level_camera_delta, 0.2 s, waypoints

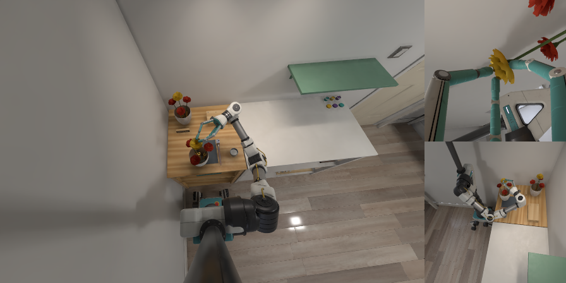R -77 708 336, -72 1 -70, 61 49 -62, 24, tips 0 -11 199, 29 17 201, -9 6 199. Base. Camera 1853, 0 91 42, 100 0 0

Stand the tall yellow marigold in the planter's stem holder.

R500518500500500499485t500501500i496498500m501500500 B500500500
